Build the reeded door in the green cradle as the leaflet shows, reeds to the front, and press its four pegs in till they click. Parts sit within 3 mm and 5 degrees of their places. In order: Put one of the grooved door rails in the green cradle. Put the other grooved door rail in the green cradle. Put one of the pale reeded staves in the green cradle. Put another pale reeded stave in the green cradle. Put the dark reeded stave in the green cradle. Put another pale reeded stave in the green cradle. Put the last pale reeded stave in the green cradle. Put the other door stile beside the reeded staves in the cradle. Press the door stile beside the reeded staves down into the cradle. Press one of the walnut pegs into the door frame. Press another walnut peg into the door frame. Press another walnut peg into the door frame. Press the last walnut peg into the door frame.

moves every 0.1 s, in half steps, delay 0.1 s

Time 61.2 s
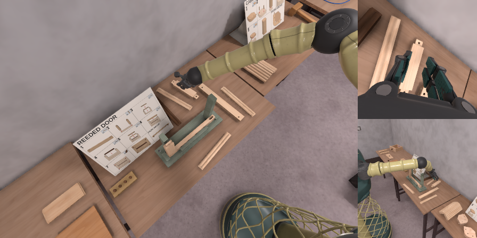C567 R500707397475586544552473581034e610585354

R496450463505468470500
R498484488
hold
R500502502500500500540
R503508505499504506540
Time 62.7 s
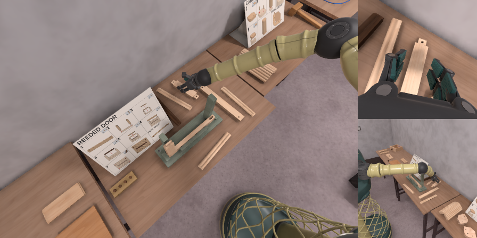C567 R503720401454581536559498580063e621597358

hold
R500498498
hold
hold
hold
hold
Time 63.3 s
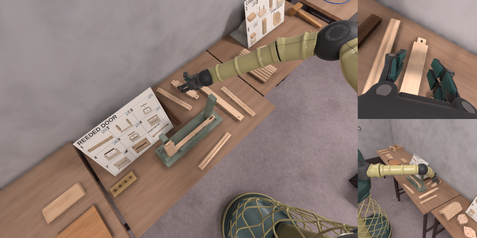C567 R503722402452580535560501580063e622599358

R500506498
R500514498502502502500
R500522498
R500524498
R498520498
R498512500
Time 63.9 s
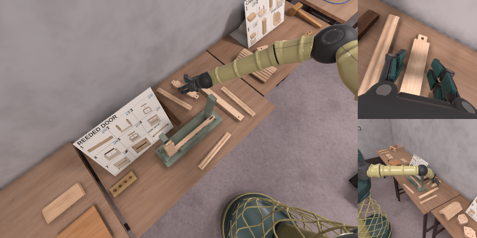C567 R503726402451580536561501579063e621602358

R500506500
hold
hold
R500498498500500500460
R500498498500500500460
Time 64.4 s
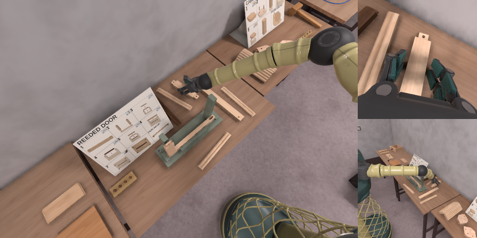C567 R503728402451579536561501579063e620604358

R500498498500500500460
R500498498500500500460
R500500498500500500490
R500500498500500500490
R500500500500500500490
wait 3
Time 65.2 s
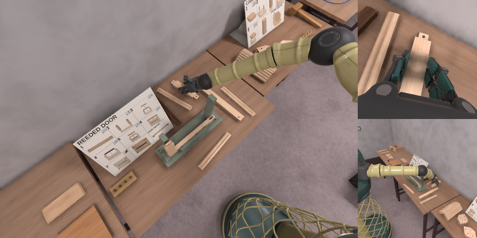C567 R503728402451579536561501579044e620604358

hold
R500492498
R501482496500498498500
R495466491504492490500
R491452482507484481500
R485440469511474467500
R480432458513464457500e452424482
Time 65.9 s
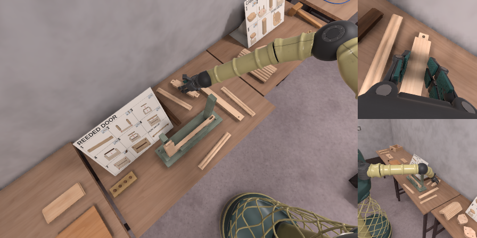C567 R502721400456583535553493584044e616593357

R480426450514458452500
R483428443514452452500
R483426439512448453500
R487426431511444455500
R490426425511442457500
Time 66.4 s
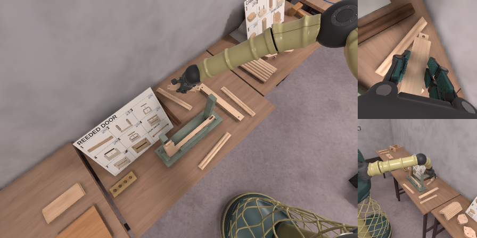C567 R498702385478592533504468595044e606575351

R496430420512438461500
R503432415512436463500
R512438413511436467500
R519446408513434470500
R525452407514432474500
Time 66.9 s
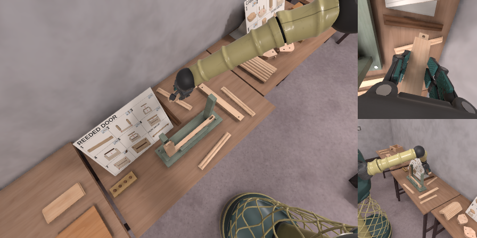C567 R499684364489593535441466573044e604558346

R533460406518432477500
R541468407520432479500
R549478411523434481500e510452485
R552486417527436484500e512458488
R559496424529438486500
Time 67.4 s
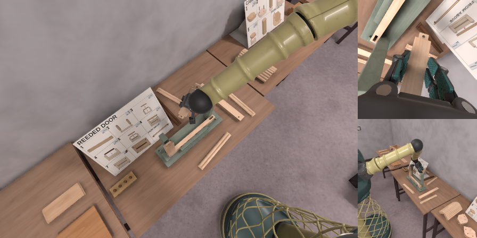C567 R510676339482588544405472516044e607544343

R562502431530440489500
R562510441534444491500
R566518452537448494500e490498496
R568524468539452496500e488514502
R567530486541456496500e485524506
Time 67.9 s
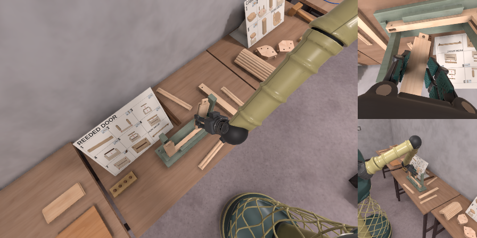C567 R525677325464576554409483462044e607540340

R562534508535464497500
R555536525527476498500
R544534539514488500500
R533530548506496501500
R521520548
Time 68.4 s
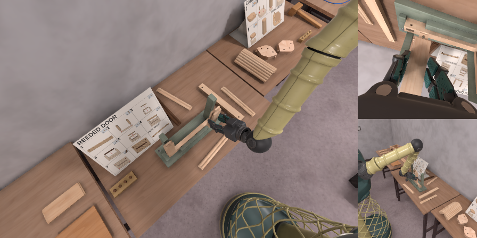C567 R542687330448560560424499435044e609549345

R514514541
R505508529e519506509
R503504519e513504506
Re506502503
hold
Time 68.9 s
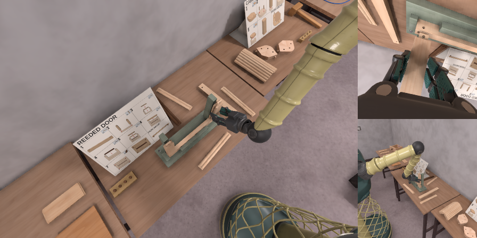C567 R545691338448560560424499435044e613550347

hold
hold
hold
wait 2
R497500504
R495502507
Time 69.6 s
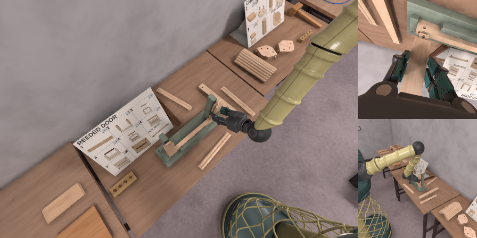C567 R545691338448560561424499435044e613550347

R494506509
R496510510
R497514506
R500518502
R500524500
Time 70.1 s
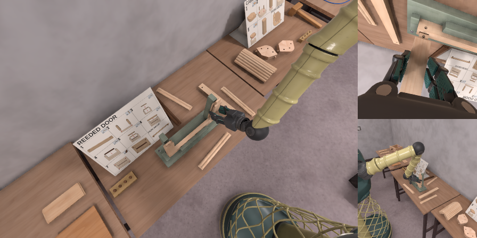C567 R544693341448560560424499435044e612553348

R500526500
R500522500e495520505
R500514500e501514506
R500506500500498500500
hold
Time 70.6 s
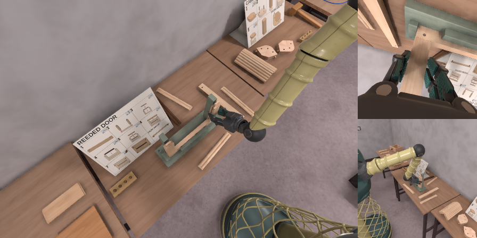C567 R544699341448560560424499435044e611557349

hold
R500500500500500500500
hold
hold
hold
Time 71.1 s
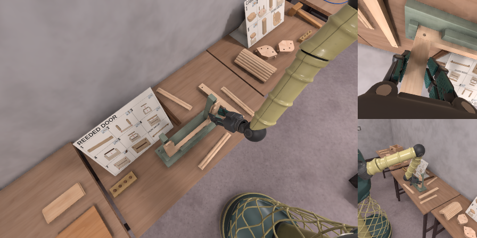C567 R544699341447560560424499435044e611557349

hold
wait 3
R500498500500500500513
hold
hold
R500500498
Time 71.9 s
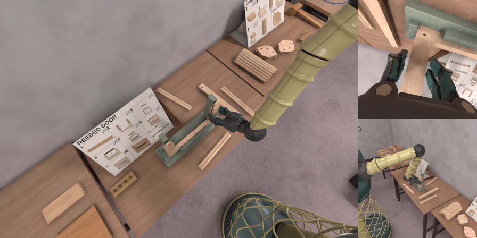C567 R544699341447560560424499434058e611557349

hold
hold
hold
R505500493
R511500483
R519496467500502498500
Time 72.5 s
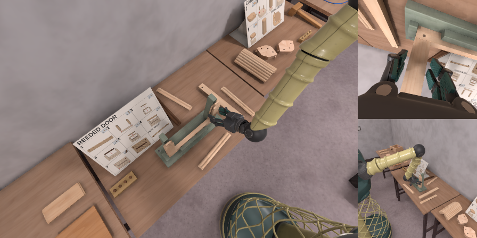C567 R545699340447560560424499434058e611557349

R522486453503504496500
R507472440507506495500
R484460435511510494492e433488465
R455454442515512492500
R433452453514514490500
